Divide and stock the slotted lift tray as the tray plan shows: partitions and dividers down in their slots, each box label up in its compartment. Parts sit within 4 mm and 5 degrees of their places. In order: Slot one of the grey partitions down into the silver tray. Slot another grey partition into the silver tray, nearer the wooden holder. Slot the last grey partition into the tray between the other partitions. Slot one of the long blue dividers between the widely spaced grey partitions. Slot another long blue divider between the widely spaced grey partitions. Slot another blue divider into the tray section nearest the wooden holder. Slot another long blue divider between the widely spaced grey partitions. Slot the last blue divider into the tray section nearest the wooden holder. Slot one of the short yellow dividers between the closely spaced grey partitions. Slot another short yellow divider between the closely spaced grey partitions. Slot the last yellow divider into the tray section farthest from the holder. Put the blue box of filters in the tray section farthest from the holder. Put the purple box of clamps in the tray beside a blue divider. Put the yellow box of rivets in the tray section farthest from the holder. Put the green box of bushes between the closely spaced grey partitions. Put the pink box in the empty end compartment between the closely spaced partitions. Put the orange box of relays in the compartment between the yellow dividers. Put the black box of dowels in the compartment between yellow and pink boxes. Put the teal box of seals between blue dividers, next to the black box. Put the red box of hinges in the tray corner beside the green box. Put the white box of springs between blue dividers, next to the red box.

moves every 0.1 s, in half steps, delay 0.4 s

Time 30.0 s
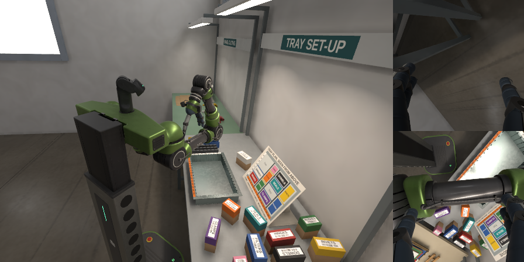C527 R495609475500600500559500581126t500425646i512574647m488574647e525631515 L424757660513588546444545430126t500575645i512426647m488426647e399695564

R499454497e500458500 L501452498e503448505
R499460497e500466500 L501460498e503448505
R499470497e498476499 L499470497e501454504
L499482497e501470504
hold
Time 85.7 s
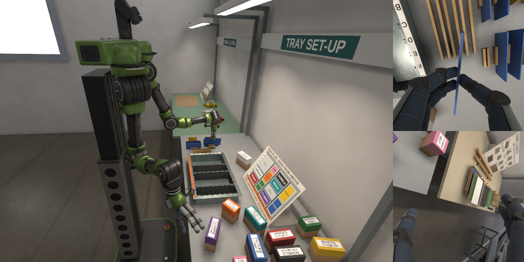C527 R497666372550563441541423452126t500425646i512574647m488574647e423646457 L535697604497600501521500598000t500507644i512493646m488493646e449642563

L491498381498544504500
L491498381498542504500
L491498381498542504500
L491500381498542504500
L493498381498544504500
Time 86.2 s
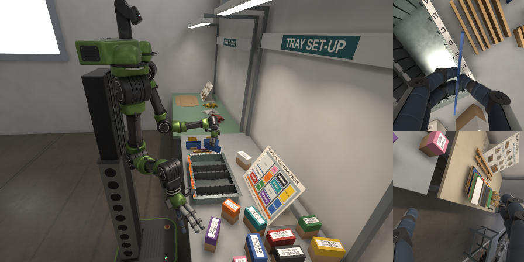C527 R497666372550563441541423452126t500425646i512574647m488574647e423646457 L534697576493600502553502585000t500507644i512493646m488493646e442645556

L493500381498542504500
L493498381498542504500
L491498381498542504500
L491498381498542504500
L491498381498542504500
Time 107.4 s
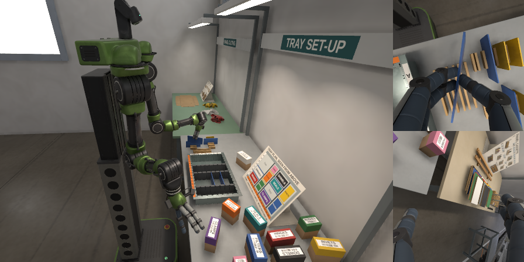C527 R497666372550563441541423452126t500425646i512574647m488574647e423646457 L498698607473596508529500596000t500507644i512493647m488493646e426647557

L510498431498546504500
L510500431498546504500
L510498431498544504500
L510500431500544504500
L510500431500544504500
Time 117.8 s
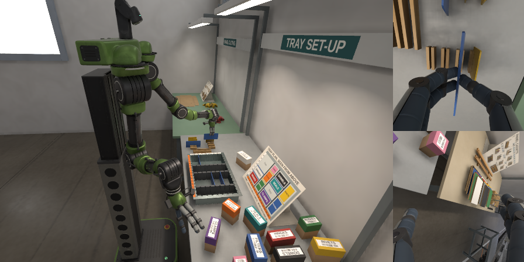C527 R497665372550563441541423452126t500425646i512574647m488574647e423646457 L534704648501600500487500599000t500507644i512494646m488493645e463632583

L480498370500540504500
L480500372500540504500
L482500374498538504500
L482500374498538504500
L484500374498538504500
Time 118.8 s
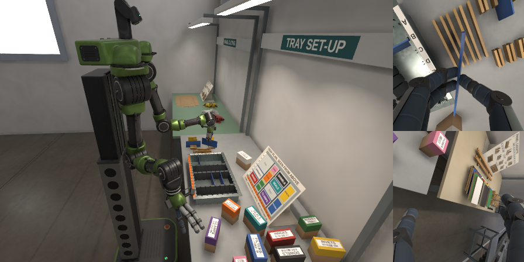C527 R497666372550563441541423452126t500425646i512574647m488574647e423646457 L527697594495600502544501590000t500507644i512494646m488493645e436646559

L482500374498538504500
L482500374498538504500
L482498374498538504500
L482498374498538504500
L482500374498538504500
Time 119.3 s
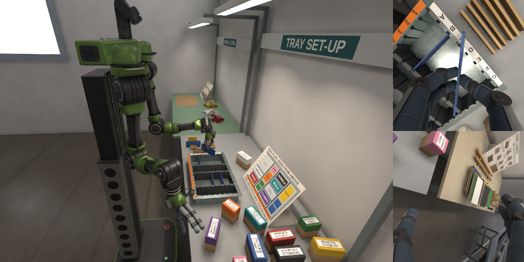C527 R497666372550563441541423452126t500425646i512574647m488574647e423646457 L523697565492600503569503572000t500507644i512494646m488493645e428647555

L482500374498540504500
L482498374498540504500
L484498374498538504500
L484498374498538504500
L485506388498534504500
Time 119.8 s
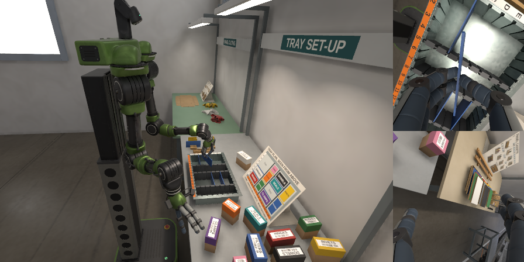C527 R497666372550563441541423452126t500425646i512574647m488574647e423646457 L519697536491599506588505548000t500507644i512494646m488493645e427647553

L487514409498528504500
L488516443498518502500
L494508473
hold
hold
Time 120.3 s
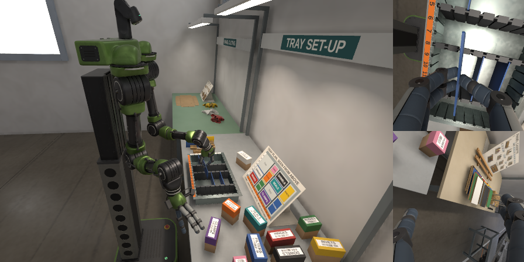C527 R497666372550563441541423452126t500425646i512574647m488574647e423646457 L515698508490599509598508520000t500507644i512494646m488493645e432646547

Lt500479488i500520489m500519490
hold
hold
L498500502
L498500504
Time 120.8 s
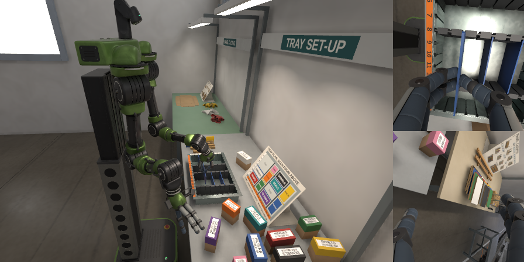C527 R497666372550563441541423452126t500425646i512574647m488574647e423646457 L515699503490599509599509514000t500507644i512494646m488493645e433646546

hold
hold
hold
L496508502500498502500
L494516504502498504500
L496520504
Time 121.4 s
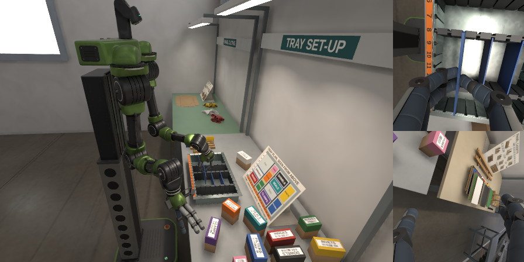C527 R497666372550563441541423452126t500425646i512574647m488574647e423646457 L515700503490599508599509514000t500507644i512494646m488493645e433646546

L498518504498498500500
L498518506488500497500
L495518510480500496500
L495528512482500499500
L495540508
L498552506
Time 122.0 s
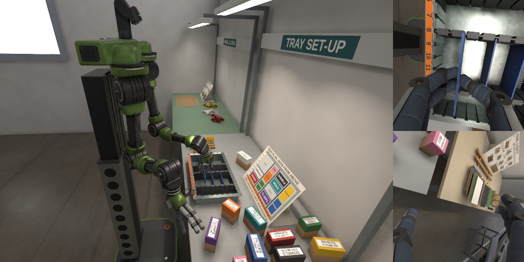C527 R497666371550563441541423452126t500425646i512574647m488574647e423646457 L514703504488599508598511515000t500507644i512494646m488493645e432646547

L498554502
L498552500
L498544500
L498532502
L498520502t500484492i500516492m500515493
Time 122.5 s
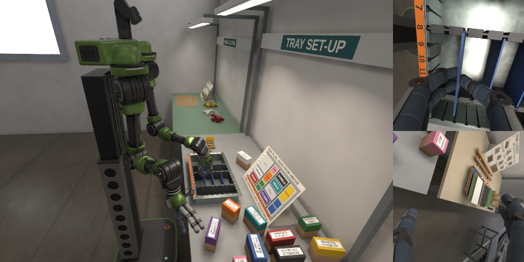C527 R497666372550563441541423452126t500425646i512574647m488574647e423646457 L514712505489599499598511514000t500507644i512494646m488493645e430647549

Lt500495498i500506498m500505498
L498502502t500501500i500499500m500499500
Lt500502500i500498500m500498500
Li500498500m500498500
hold
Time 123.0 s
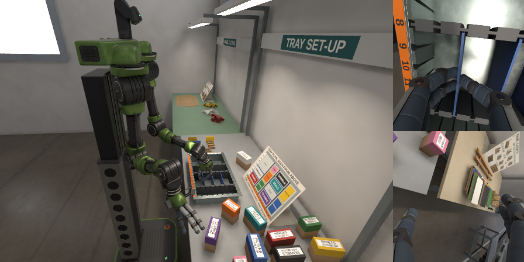C527 R497666372550563441541423452126t500425646i512574647m488574647e423646457 L514721505489599499598511514000t500508644i512494646m488493646e431646548

Lt500501500
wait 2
L498462502i500498500m500499500
L497428508500498500500t500503501i500495500m500496500
L494420530502490500500t500504501
L487438559504480502500m500496501
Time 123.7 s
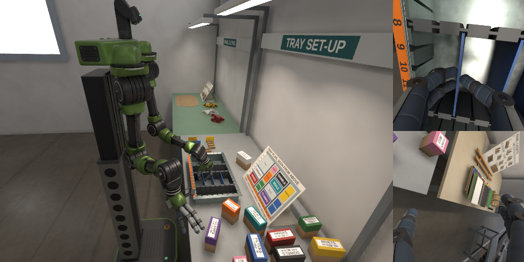C527 R497666372550563441541423452126t500425646i512574647m488574647e423646457 L514721505489599499598511514003t500511644i512491646m488490646e431647548

L483464591506470502500
L481486613506462504500t500501500
L480498623508458505500
L478502625508458505500t500501500
L478502625508458503500
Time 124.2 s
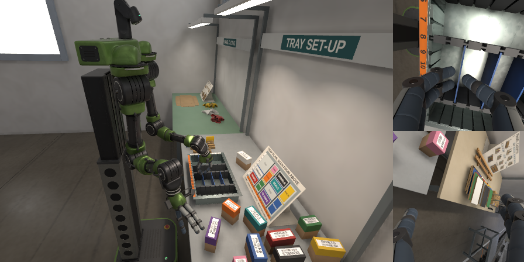C527 R497666371550563441541423452126t500425646i512574647m488574647e423646457 L512707514488599499596511525012t500514645i512486646m488486647e426647552

L478502625508458503500
L478502625510458505500
L478500627510456505500
L478502627510456505500
L478502627510458503500
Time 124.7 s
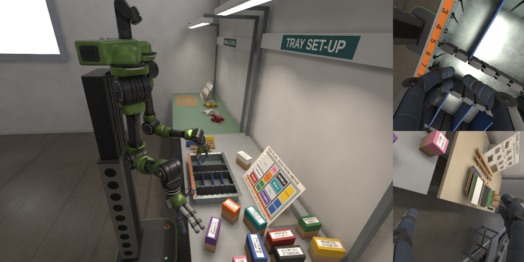C527 R497666372550563441541423452126t500425646i512574647m488574647e423646457 L508707543486599499582512556013t500515645i512486646m488486647e418647556

L480502625510458505500
L480502625510458505500
L480502625510458505500
L478502627510458503500
L478500627510458503500
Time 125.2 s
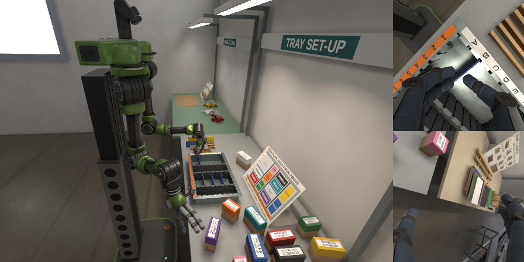C527 R497666372550563441541423452126t500425646i512574647m488574647e423646457 L503708571482598500558511581013t500516645i512486646m488486647e417647555

L480500627510458505500
L480502625508458505500
L480502627508456505500
L480500627510456505500
L480502625510458505500
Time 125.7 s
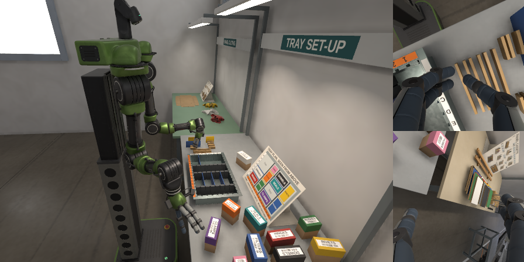C527 R497666372550563441541423452126t500425646i512574647m488574647e423646457 L499708600479598499528507596013t500516645i512486646m488486647e424647557

L481512609508464503500
L485520589508472503500
L490518553506482502500
L496508524
hold
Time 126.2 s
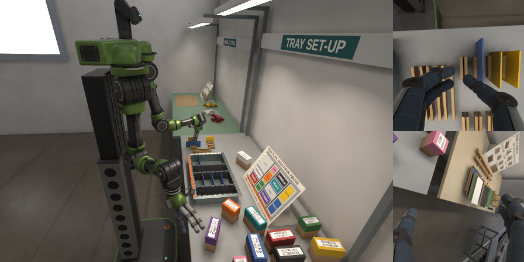C527 R497666372550563441541423452126t500425646i512574647m488574647e423646457 L494709628477597496494503600013t500516645i512486646m488486647e436645566

hold
hold
hold
hold
hold
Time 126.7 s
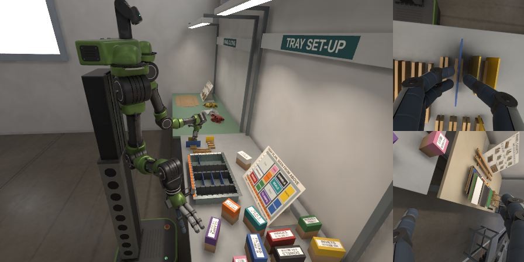C527 R497666372550563441541423452126t500425646i512574647m488574647e423646457 L493712635476597496486500599013t500516645i512486646m488486647e440644570

hold
L498498498
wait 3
L498514500
L498530502
L498544502
L500546500500502498500t500497500i500504500m500505500
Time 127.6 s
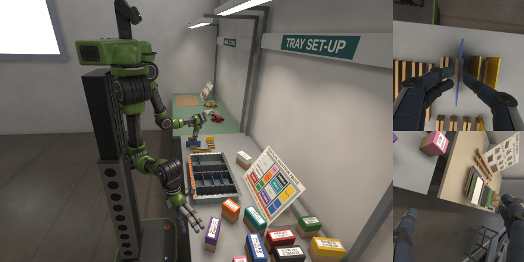C527 R497666372550563441541423452126t500425646i512574647m488574647e423646457 L493712635476597497487500599013t500516645i512486646m488486647e440644570

L498536500t500496500i500505500
L498522500t500496500m500506499
Lt500496500i500505500m500506499
Lt500496500i500505500m500505500
Lt500496500i500505500m500504500
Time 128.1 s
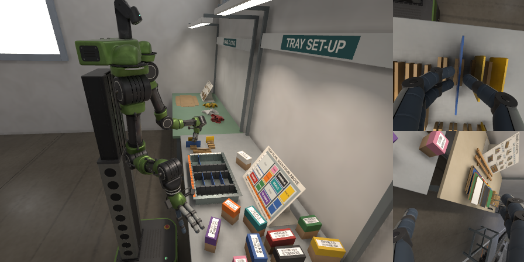C527 R497666372550563441541423452126t500425646i512574647m488574647e423646457 L493720635476597497487500599010t500514645i512487647m488488647e441644571

Lt500496498i500503498m500503498
L498500498t500486492i500510494m500511494
Lt500477486i500517490m500518490
Lt500476486i500519490m500519490
L498492500m500519490
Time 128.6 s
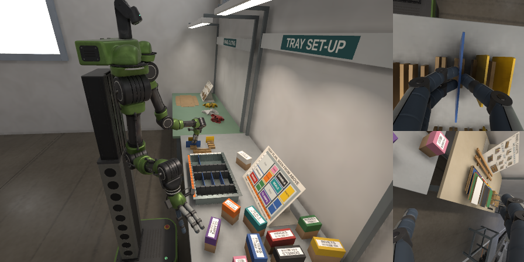C527 R497666372550563441541423452126t500425646i512574647m488574647e423646457 L493722635476597497487500599000t500510646i512493647m488493647e441644571

L498456500t500478487
L500416498
L503390490
L506390480500502500500
L511418465500516502500
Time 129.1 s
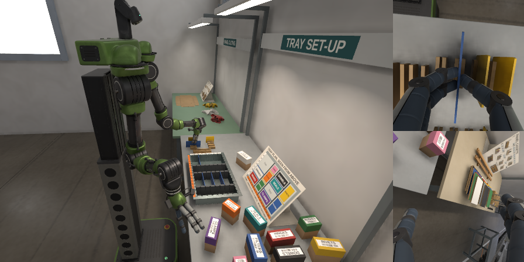C527 R497666372550563441541423452126t500425646i512574647m488574647e423646457 L493721635476597497487500599000t500508644i512494646m488494646e440644570

L518448453500532504500
L521476437498542506500
L526490430498544506500
L528496424500544506500
L530498424500546504500
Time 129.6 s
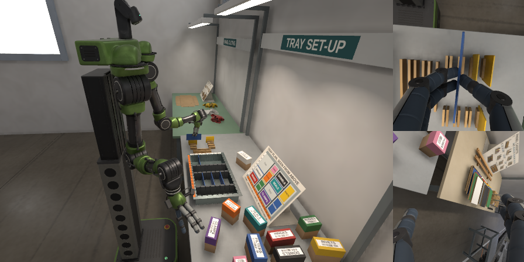C527 R497665372550563441541423452126t500425646i512574647m488574647e423646457 L495700631476597499493500600000t500508644i512494646m488494646e437645566

L528498422500546504500
L528500422498546504500
L528500422498546504500
L528500424498544504500
L528498424500544504500m500520489
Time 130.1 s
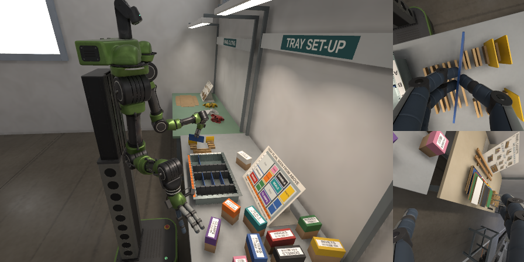C527 R497666372550563441541423452126t500425646i512574647m488574647e423646457 L502698615473596508529500596000t500508644i512494646m488494646e431647560

L526500422500544504500
L528500422498546504500
L528498424498546504500
L528498424498546502500
L526498424498544504500
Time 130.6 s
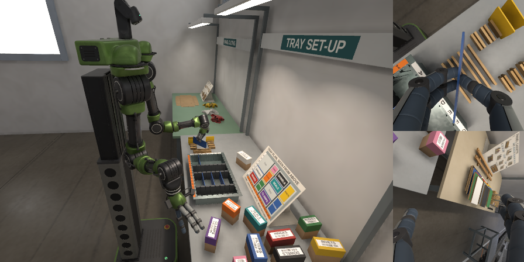C527 R497666372550563441541423452126t500425646i512574647m488574647e423646457 L509698597474595517561502579000t500508644i512494646m488494646e428647557

L526500424498544504500
L528500424498546504500
L528500424500546504500
L528500426500544504500
L523508438498536502500
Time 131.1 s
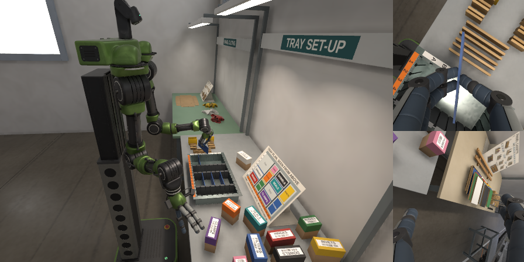C527 R497666372550563441541423452126t500425646i512574647m488574647e423646457 L516698579478594526585505552000t500508644i512494646m488494646e427647555

L516514451498528502500
L508514473498516502500
L503506488498508500500
hold
hold
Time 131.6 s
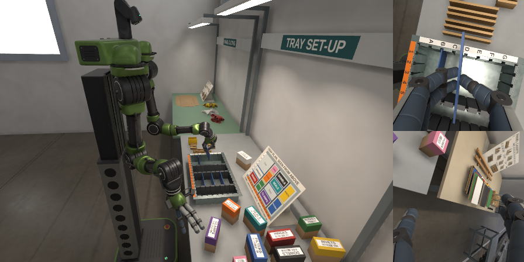C527 R497666372550563441541423452126t500425646i512574647m488574647e423646457 L522699563485594532597508522000t500508644i512494646m488494646e428647554

Lt500479488
hold
hold
L498498502
hold
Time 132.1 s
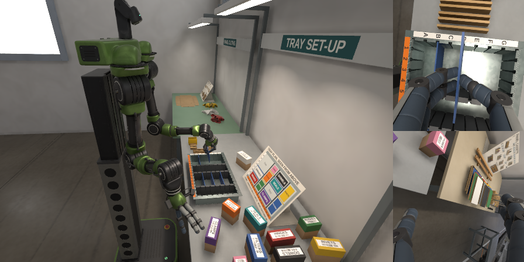C527 R497666372550563441541423452126t500425646i512574647m488574647e423646457 L523700561486594532598509516000t500508644i512494646m488494646e428647554

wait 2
L496508502
L494516500500502502500
L494520500
L496520502
L498518506490500499500
L497518510480500496500
L497528510482500497500
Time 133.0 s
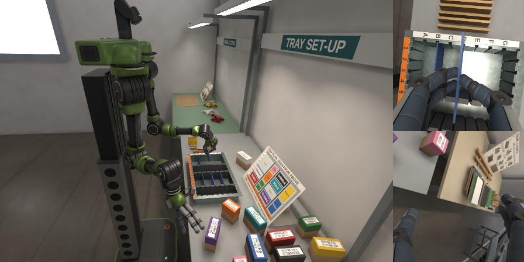C527 R497666372550563441541423452126t500425646i512574647m488574647e423646457 L523702561486594532598510516000t500508644i512494646m488494646e428647554

L495540508m500521488
L496550504496500500500
L498554502
L498552500
L498546500
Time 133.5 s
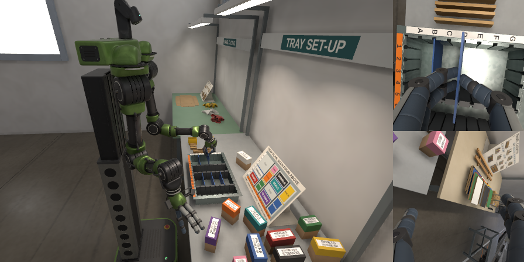C527 R497666372550563441541423452126t500425646i512574647m488574647e423646457 L523707562487596523598510515000t500508644i512494646m488494646e427647555

L498532500
L498520502t500484492i500514493m500516492
Lt500494498i500505498m500506498
Lt500501500i500499500m500499500
L498500500t500502500i500498500m500498500
